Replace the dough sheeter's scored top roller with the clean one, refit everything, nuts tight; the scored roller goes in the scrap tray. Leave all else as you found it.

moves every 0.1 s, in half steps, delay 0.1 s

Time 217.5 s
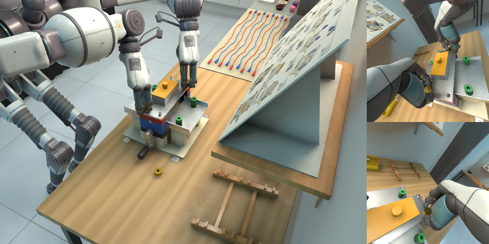C543 R471660437500600500518500402020t521538652i535578655m508578654e389588379 L506658471500600500482500598020t525462652i533421653m507421653e492622608

R496498498501400497500i500504500m499504500 L498498497502408499500i500501500m500499499
R499502498502406499500t500498500m500501500e400542443 L502502499501402497500i500502500
R500502496502412499500i499500500m501499501 L502498499502398496500i500502500m501500499
R500500496502414499500t501502501i499495500m501498501e414540460 L499498498502394496500t496502502i500499501m502497501
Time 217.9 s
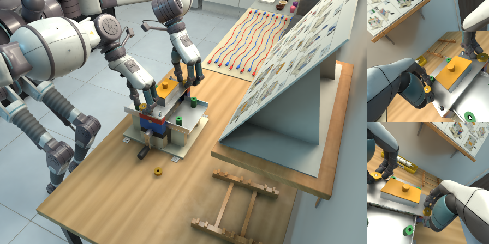C543 R470659437500600499575500434028t520534652i535583655m508583654e371593368 L506658471499600500430499571021t526461651i533420653m507418653e494622603

R498500497502412499500t501503501i499494500m501496500 L499498498502390496500t496505502i500497501
R501500497503424498500t501503501i500494500m500494500 L502500499504406495500t498487497i499506499m500506499
Rt501504500i500499500 L502502499504448495500t502468488i498516495m499516495e507482440
R500502500503490498500t500505500i500499499m500501500 L501500502503486498500t505458480i497522492m499521491e499470482
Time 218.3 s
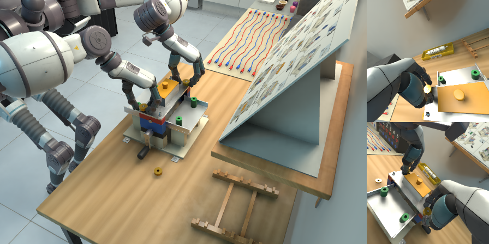C543 R470659436499600499600500494023t521536653i534580655m509579655e357601362 L505658471499600499400499501022t522461653i533419654m509417654e497619585

R498500504502506499500t501513496i499491497m500494497 L501498506502504499500
R499500503500508500500t504529489i497482494m499486493 L502498503500506500500t506460480i497521492m499522491e496478509
R501500502500508500500t505533486i497478493m499483492e505488504 L502498503500506500500
R501500502500518500500t506533486m499483493 L502498503500520500500
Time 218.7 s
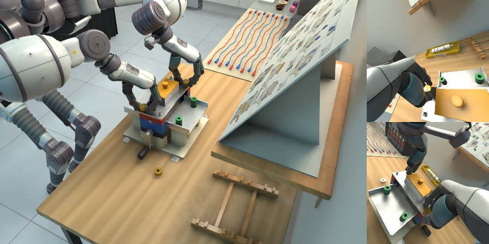C543 R470660436500600500600500496017t520540653i534578655m509577654e356602361 L506658471499600500400499497015t523457651i533422654m509420653e497614583

R499500503500542500500t506531488i497481494m499486494 L500498504500552500500t504460480
R499500503500564500500t507533486i496480493m499485493 L500500504498580501500
R500500504500578500500t508534485i495480492e566460531 L500500504498596501500
R502500503498576501500t511533487i495481493m500487494 L502500503498596501500
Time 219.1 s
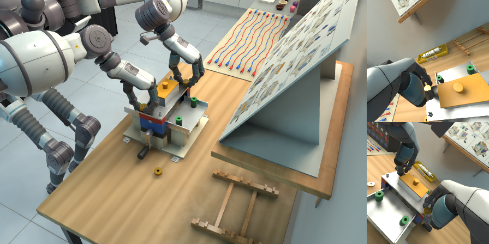C543 R470660436501600501596500471013t516542652i535577655m508574653e360599363 L505658471500600501404499528013t527456651i534423653m508422653e496616593

R502498503498552501500t512529489i496483494m500488495 L503498501496564500500t495463481m500519491
Rt514527490i496484494m500489495 L502498499497528502500
Rt515524492i497486495m500490496 L499498498498506501500t489465482i497521492m500516492
Rt515521494i497488496m500492497
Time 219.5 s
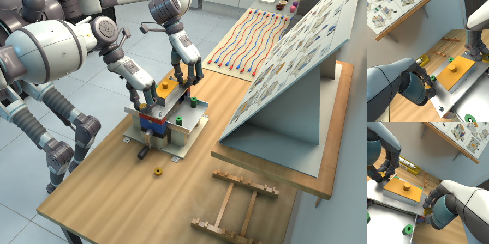C543 R470660437501600500579499439013t513542652i535576655m508575653e370594367 L506658472500600500426500567009t534454651i534423653m507425652e493620604

Rt515519494m500493497 Lt488464482
Rt515518494i497489496
Rt511513496i497492497m500495498 Lt496474488i496514495m501512494
Rt503505499i499497499m500498499 L499498498500500500500t496491497i499505499m501504498
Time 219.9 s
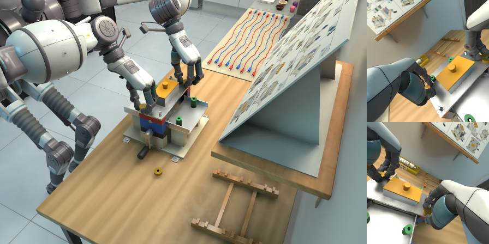C543 R470660436501600500579499439014t515541652i535576655m508575654e370593367 L506658472500600500426500567008t533453651i535425653m507424653e493620604

R500500500501498502500t498501500i501500500m500499500 L499498498500498500500t500501500i501500500m501500500
Rt496500500i500501500m500500499 Li501500500m500499500
R500500500500498500500t505505499i498497499m501499499 L499500498500498500500t487498501i498501500m502499501
R500500500t507517496i497491498m501494498 L499500498500502500500t490479493i496510497m501509497
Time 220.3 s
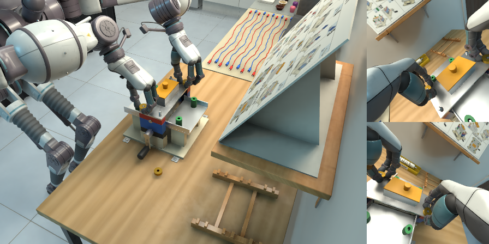C543 R470660437500600500580500440018t516538653i536577655m508576654e370594367 L506658471500600500425500566012t535455651i536423654m507423653e493620604

R500500500500504500500t508528491i497485495m500489496 L500500500500506500500t495463483i495518493m501518492
R500500500500508500500t506533487i497482493m499486494 L501500502501508502500t497458478i496520492m500522490
R502500499500510500500t505530488 L501500502501508502500t496460479i497520492
R500500500500510500500t505528490i496485495m500488495 L501500502500510500500t492467482m500521489
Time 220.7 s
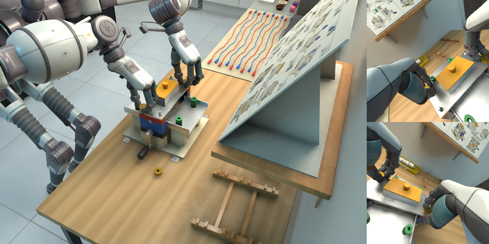C543 R470660437500600500579500438015t519541653i535576655m508575653e371593368 L506658471500600500427500568005t536449650i533425653m508422654e493620604

R500500500500508500500t506528489 L501500502500510500500t490473486i497519493m500519491
R500500500500508500500t506527490m500489495 L501500502500508500500t488476489i497517494m500517492
R500500500500514500500t506526490m500489495 L500502500500512500500t487480491i497515494m500515493
R502500499500542500500t507527490m500488495e543480526 L499502503498538501500t486483493i498513495m501513494
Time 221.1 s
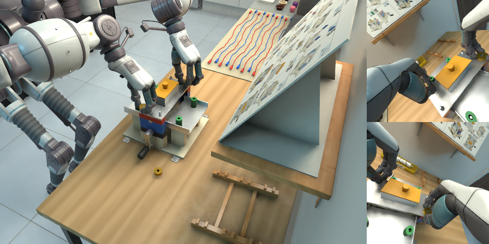C543 R470660437501600500575500434015t518541652i534577655m508576654e372593368 L506657471500600500431500573002t538446649i533425654m507423653e493621604

R502500499501574502500t507529489i497484494 L499502503499566503500t486487495i499511496m502511495
R500500500499596503500t509528490i497485495e591470558 L503502505501582502500t489488495i499509497m501510496
R500502500499602503500t510526491i497487496 L506502506499584503500m501512496
R497500499497576502500t512524492i497489496e566484545 L505502504498562501500t489491496m500511496
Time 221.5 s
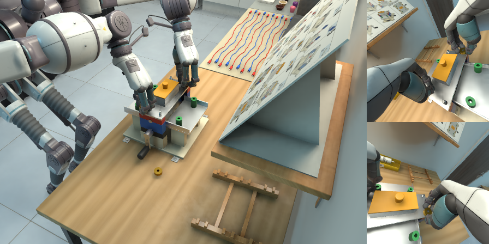C543 R471660437501600501541501409014t513542652i535575654m509577654e384589375 L505657471500600501464500593000t535443648i533428653m508422653e492624607

R497500499499538503500t515523493m499487495 L503502505498530501500t489492497
Rt515521494i497490496m499491496 Lt488493498
Rt514519495i497490497m500496498 Lt489494498i499504499m500509496
R503500501498502501500t514517495i497490497m500497499 Lt490496499i500503500m500509497
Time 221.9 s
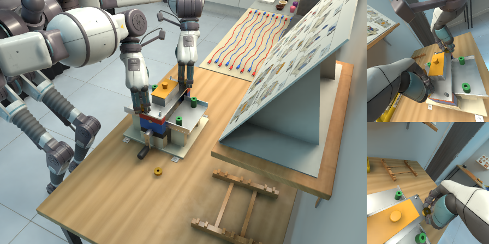C543 R470660436500600500508500400011t513542652i535576654m508572652e392588381 L505657471500600500491500600000t534442648i533431652m508423654e493627607

Ri497490497m500498499 L507504505t489499500i500501500m500507498
Rt514516496i497490497 Lt489502501i500500501m500506498
R503500501500500500500t509510498i498493498m500498499 L507504505t490505502i500499500m500505498
R503500501500498500500t502502500i500498500m500499500 L507504505502498499500t489512503i500493501m500500499
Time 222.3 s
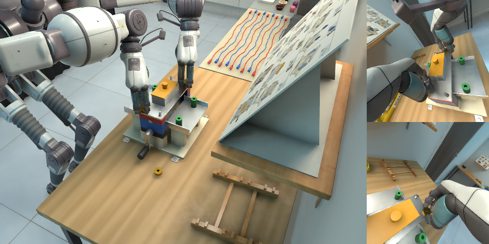C543 R470660436500600500507500400012t514542652i535577655m508573653e393587381 L505657471500600500491500600000t534442648i533431653m508423654e493627607

Rt500499500i501500500m500501500 L508498507502496499500t487524504i501485501m501492500
R504500502500498500500i500501500 L508482507t487531505i501482502m501489501
R504500502500484500500t501499500m500501500 L507468512500496500500t486532505i501484502m501490501e498478504
R503500501501446502500i499501500m500501500 L501460525500492500500t492521501i500492500m500495500
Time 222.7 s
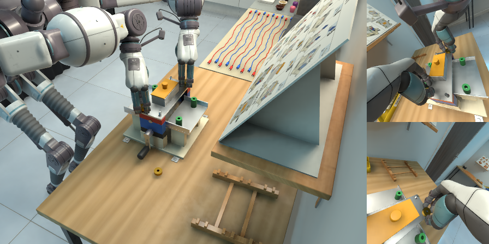C543 R470659436500600499509499400015t513540652i536578655m508574653e392587381 L506655471500600500489500599021t527458652i533417654m509416654e493626607

R502500499500408500500t501497500i500503500m500504500e421516449 L493460543500486500500t498506500i500498500
R500500500502388499500t504493500i499506499m501508500e396526436 L490474566500480500500t501499500
R498500501502384499500t507493501m501508501 L491498579500474500500
R497498499501390497500t506496501i499502500m501504501e383546438 L492528574501472502500t501498500
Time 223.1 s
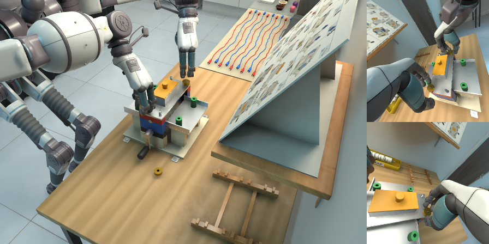C543 R471660437499600500558500419023t514537652i535581655m508579653e380590373 L505648479500600500480500598045t520476653i533410655m509411654e490622615

R498500497501400497500t504503501i500497500m500499501 L492556558503472501500
R500500496502406499500t502506500i500492500m500496500 L494582541503470501500
R501504495502414499500t501506500i500495500m500496500e432542470 L496598533502468499500e478528543
R501502495503448498500t501505500i499500500m500495500 L497606530500468500500e480526533
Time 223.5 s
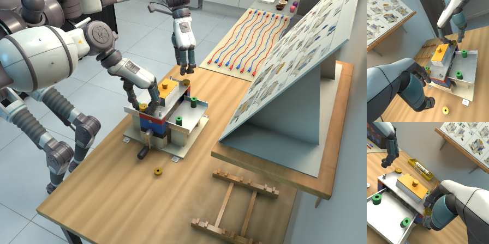C543 R470659437499600499597501477025t521536653i534581655m509581654e361599363 L503658492500600500461500592043t521474653i533410655m509411654e483626628

R499500498503484498500t500501500m500496500 L497602530500468500500
R498500501502504499500i500499500m500501500 L496590528500472500500
R500502500500508500500t501517495i499489498m500493497 L496574521500480500500
R500502500500508500500t504531488i498482494m499486493 L499552510500488500500
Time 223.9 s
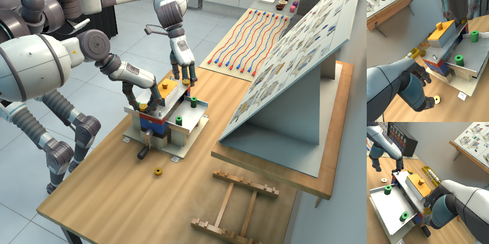C543 R470659436500600500600500498021t521538653i533580655m509578655e355601361 L503678498500600500441500581043t521474653i534410655m509411654e480632634

R500500500500512500500t504533487i498483494m499485493 L499536505
R500500500500534500500t504533487i497483494m499485494 L500520500502498499500
R501500502501560502500e542472517 L501512502
R501500502500580500500t506534486i496482494m499485494
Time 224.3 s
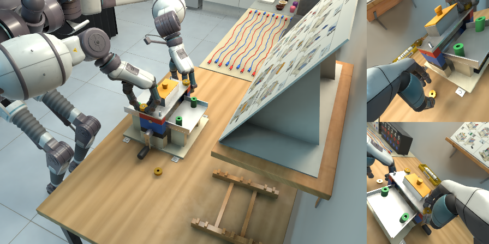C543 R470660436500600500600500491015t521541653i534577654m509576653e357600362 L502686500500600500437500578043t521474653i534410655m509411654e479635635

R500500500500584500500t510536484i496482493m499482492e574458536
R499500498498558501500t513537484m499481491
R498498497498526501500t516534486i497484494
Rt517531488i498486495m499483492
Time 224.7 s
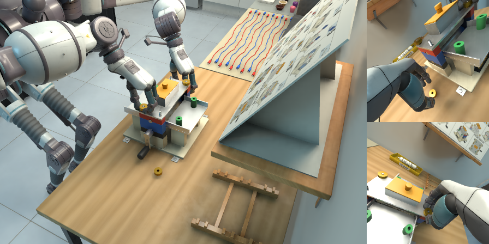C543 R471660437501600500580500441014t512542652i534575654m509578654e369594367 L503687500500600501437500578043t521474653i534410655m509411654e479636635

Rt516528489m499489495
Rt514525491i496486495m499493497 L500500500
Rt514523492i496487496
Rt514522493m500494498
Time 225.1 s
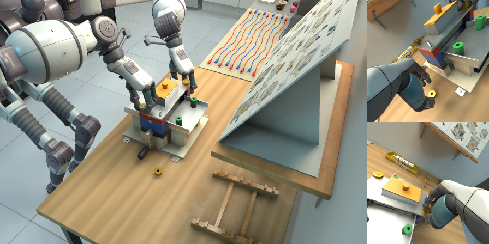C543 R470660436501600500579499439012t516543652i535577654m509573652e370593368 L502687499500600501437499578043t521474653i534410655m509411654e479636635

Rt508511497i498493498m500497499 L501506502
R504500502500498500500t500501500i500499500m500499500 L503518505498500501500
R502490503500496500500t500500499i501500500m500500499 L506530506e495504507
R502474503t501500500i500501500m500501500 L505536504
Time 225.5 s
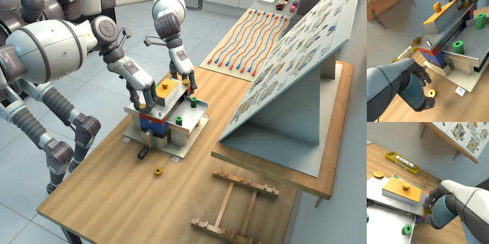C543 R470660436501600500579499439014t515541652i535578655m508574653e370593368 L503689500500600500437500578043t521474653i534410655m509411654e479636636

R503466494500496500500t501500500 L503532501t500497500i500504500m500503500
R508468477500492500500t501499500i500501500m500501500 L499526503t500494500i500508500m500507500
R516488452501484502500t502494501i500505500m500506501 L498516501t500491500i500510500m500509500
R524508426501476502500t504490501i499508500m501511501e448528475 L499510498t500489500i500506500m500510500
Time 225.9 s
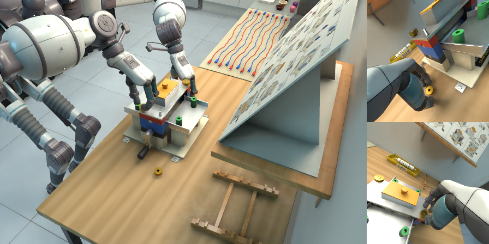C543 R471654435501600499581499442016t515540652i535579655m508575653e368592367 L503695501499600500437500578037t521471653i534414655m509414654e478638636

R528532409500470500500t504488501i499510500m501513501e441544470 Lt500491500i500506500m500505500
R530546404501468497500e442552471 Lt500497500i500504500m500504500
R528556409502468499500t502496500i500503500e451554475 L500504500t501497499i500503499m500502499
R526558418500470500500e461546481 L500504500500500500500t502485495i499509497m499507497
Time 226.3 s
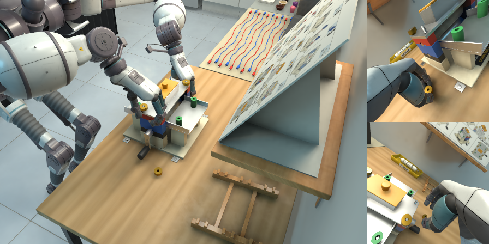C543 R476659418500600500591500459040t520528653i534589655m509588654e357600362 L503696500500600500437500578020t521463653i534422655m509422654e478638636

R522554434499474498500t501499500e471536487 Lt504473490i498514495m499512494
R515546454501478497500 Lt504471489i498515494m499512494
R509550472501480497500 Li497517494m499514494
R507564480499480498500 Lt503473490
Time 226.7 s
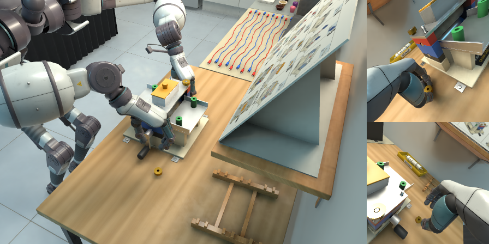C543 R481670405500600500597500476042t521527653i534590655m509590654e351607359 L503696500500600499437501577015t522459652i534423654m508425653e478638636

R505574485500480500500 Lm500513495
R505570485500480500500e496530493
R504554491500484500500e498516497
R501538495
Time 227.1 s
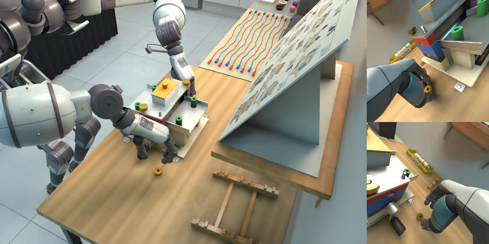C543 R482683401500600500600500491042t521527653i534590655m509590654e350614358 L503696500500600499437500578015t522460652i534423654m509425653e478638636

R502524499500496500500
R502514499 Lt502473490i498515495m499512495
hold
R500502500 Lt502474491m500511495
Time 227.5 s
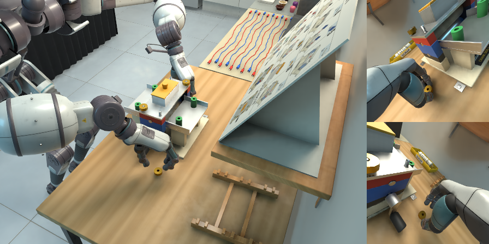C543 R482689400500600500600500495042t521527653i534590655m509590654e351616358 L503696500500600499437500578015t522460652i534423654m508425653e478638636

hold
Lt503475491
Lt503476492i497514496m499511496
Li497513496
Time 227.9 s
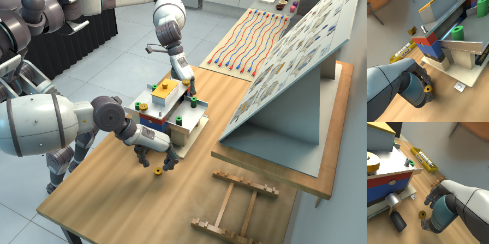C543 R482689400500600500600500495042t521527653i534590655m509590654e351616357 L503696500500600500437500578015t521460652i535424654m509425653e478638636

Lt502477492m499510496
Lt502479493i497512496m500509496
Lt502480493
Lt502481494i498511497m500508497
hold
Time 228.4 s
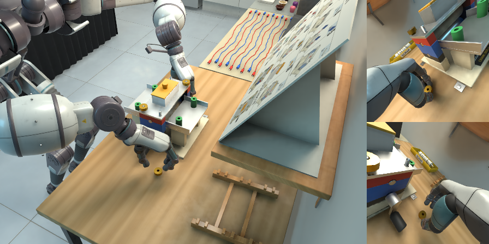C543 R482689400500600500600500495042t521527653i534590655m509590654e351616357 L503696500500600499437500578015t521460652i534424654m508425654e478638636

Li498511496
R503500501
Lt502482494
Lt502481494
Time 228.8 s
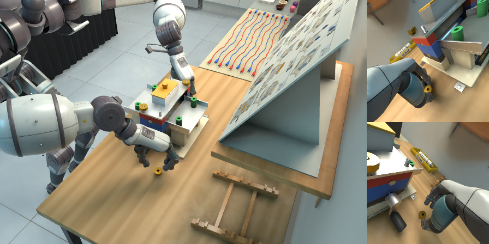C543 R482689401500600500600500495042t521527653i534590655m509590654e351616357 L503696500500600500437500578015t521460652i534424654m508425654e478638636

Lt502478493i497512496m500509496
Lt503476492i497513496m500510496
R500502500 Li497514495m500510495
R501512502
R501524502
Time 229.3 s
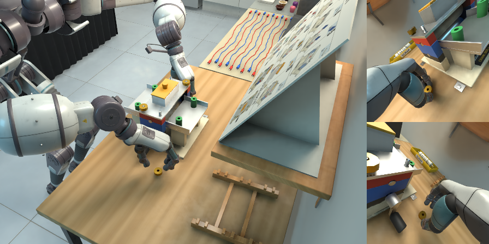C543 R482689401500600500600500495042t521527653i534590655m509590654e351616358 L503696500500600500437500578015t521460652i534424654m509425654e478638636

R503534501 Lt503475491
R502536499501500497500t500502500i500497500m500499500
R501530502t500505500i500494500m500495500 Lt503474491m499511496
R500520500t500508500i500491500m500492500
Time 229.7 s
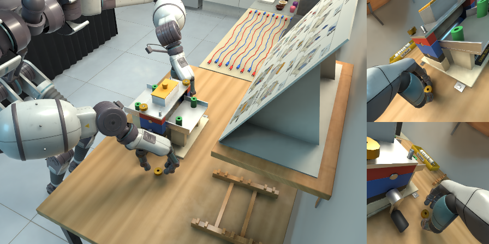C543 R483695401500600500600500495042t521527653i534589655m509589654e352619357 L503696500500600499437500578015t521460652i534424654m509425653e478638636

R500512500t500510500m500490500
R500508500t500509500i499494500m500495500
R500504500t500503500i500494500m500495500 Lt502475491m500510495
Rt500503500i500496500m500496500 Lt502476492m500509496
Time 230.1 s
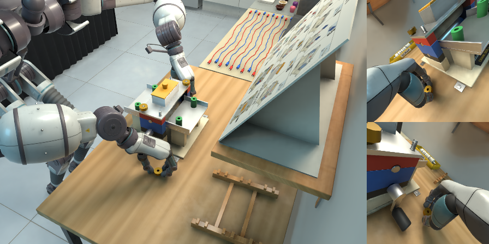C543 R483698401501600500600499495024t521536653i534581655m509580654e352621357 L503696500500600499437500578015t521460652i533424654m508426654e478638636

Rt501510497i499495498m500495498
Rt503522493i498490496m499491496
Rt504529489i498487495m499488494 Lt502477492i498513496
Rm499487494
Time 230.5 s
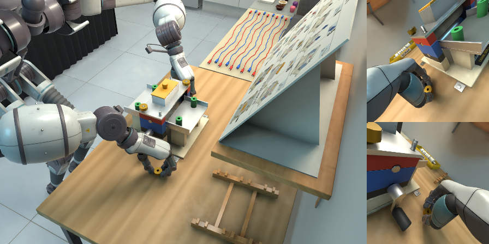C543 R482698401501600500600499495018t521539653i534577655m509578654e352621357 L503696500500600500437500578015t521460652i533424654m508426654e478638636

Rt503527489i498486495
Ri497486495
Lt502478493m500508497
R500490500 L500494500t502479493i498512496
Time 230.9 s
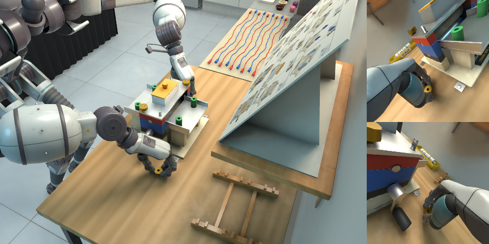C543 R483698401501600500600499495015t522542652i534576654m508577654e352621357 L503696500500600500437500578015t521460652i534424654m508426654e478638636

R500472500e498482501 L500478500500498500500
R502446503500494500500e497472499 L498460497500492500500t501480494e504486495
R500422512498484501500e495466503 L496446493500482500500e511476487
R500404521498472501500 L495444487500472500500
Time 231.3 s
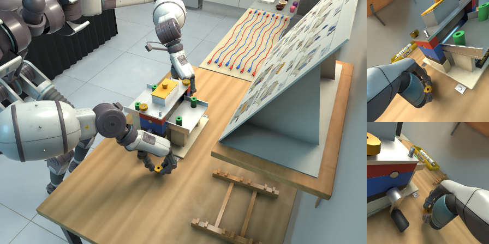C543 R483693401501600500600499497015t522542652i534577654m508577654e351618357 L503692500500600499435500576015t521460652i534424654m508425654e478637636

R500398532501466502500 L493452483502464499500t502481494i498511496m500507497
R504396546501462502500e511464507 L492454482502462499500t502482494
R504398558500462500500e519462510 L492456482502460499500
R503402565500464500500e525464511 L493456483502460499500
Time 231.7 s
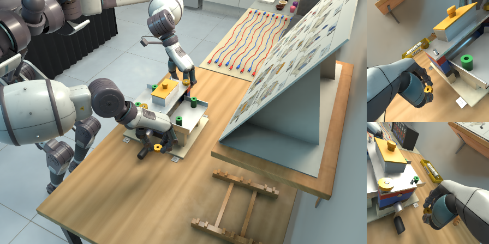C543 R483673407500600500598500518015t522542652i534577654m508577654e351611358 L502682497500600499420500560015t521461653i534424654m508425654e483634630

R504408567501466502500e532472511 L493454483502460499500t502480494
R505432564501468502500e534482510 L492458482502460499500t502479493i497512496m500508496
R506458561501472502500t502526490m500487494e534486510 L493456481502460499500
R503482554501480502500e528490509 L492456482502462499500
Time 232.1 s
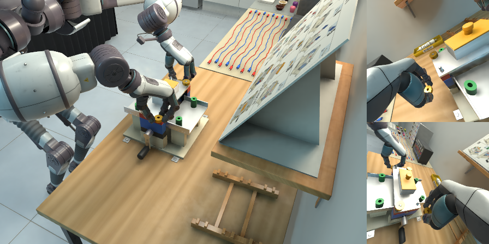C543 R484655420501600500591500541015t522542652i534577654m508577654e357605361 L500673494500600499406500535015t521461653i534424654m508425654e488629619

R502494538502488499500e520496507 L492454482502462499500t503477492i498513495m500509496
R501500522502494499500 L492454482502460499500t503476491i498514495m500510496e523460431
R499502510500496500500 L491456480502460499500e517436434
R500502504 L491456480502460499500t503475491i497515495e510414438
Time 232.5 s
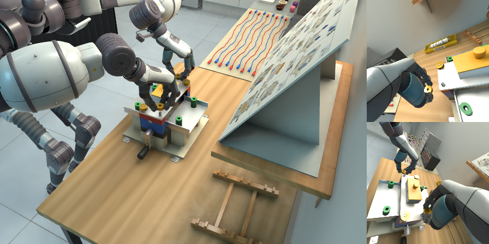C543 R485653429501600500586499551015t521541652i534577654m509577654e362604362 L499664491500600499400500508015t521460652i534424654m508425654e493624606

Rt502525491e503500501 L492456482502460499500e503404438
R500502500502500499500 L492454482502460499500e499406443
L492456482502462499500e494414439
L491466480503464501500e492422442
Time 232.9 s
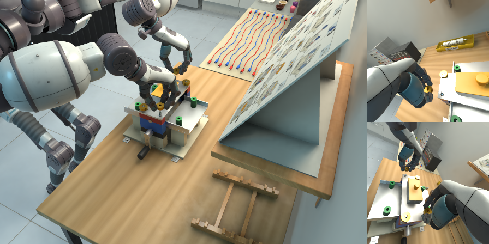C543 R485653429500600500586500552015t521541652i534577654m509577654e362604362 L497655487501600499402501480015t521460652i533424654m509425654e494606594

L490476476501468502500t503477492i498515495e490432443
L489486474500472500500e488440444
L488494472502474499500e487444443
L489500477502478499500e487452450
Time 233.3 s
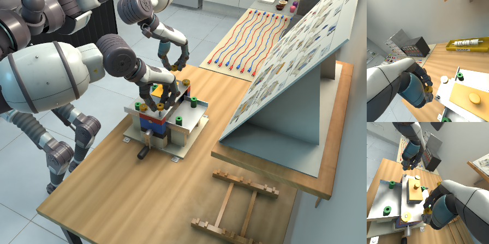C543 R485653429501600501586499552015t521541652i534576654m509577653e362604362 L495650483500600499409500460015t521460652i534424654m509425654e492592582

R500498500 L492502482500484500500t502478493i497513495m500509496e489464465
L497506490500492500500e491474480
L499506498500496500500e492480491
Le495486499
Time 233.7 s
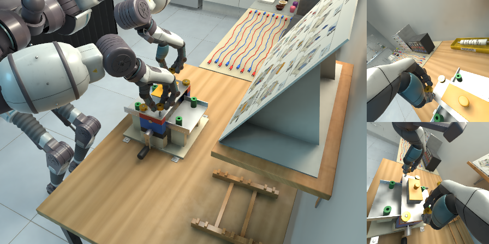C543 R485653429501600501586499552015t521541652i534576654m509577653e362604362 L493651478501600500415500447015t521460652i534424654m509425654e490584575

Rt501525491m500488495 L500502500
hold
hold
hold
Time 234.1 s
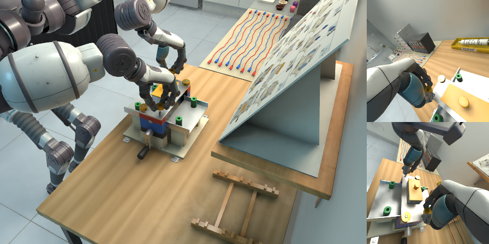C543 R485653429501600501586499552015t520541652i534576654m509577654e362604362 L493651478501600500416501446015t521461652i534424654m509425654e489582574

hold
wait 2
R500510500t502524492i498487496 L496510498
R500522500498500501500 L494520497501502502500
R499528498 L494526497
